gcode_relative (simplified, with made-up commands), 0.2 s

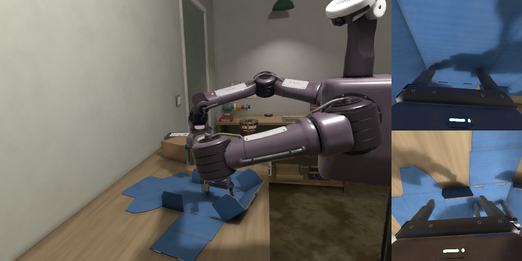R 623 -123 105, -4 10 -99, -100 2 4, 110. L 491 -32 17, -1 -42 -91, 100 -3 0, 104. Base. Camera 117 844 519, 46 -86 -23, -89 -46 -5

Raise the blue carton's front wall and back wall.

T1 G91 G1 X-0.2 Y-0.7 Z-2.3
T2 G91 G1 X-0.3 Y-0.3 Z0.2 A0.0 B0.0 C0.0 S104.0
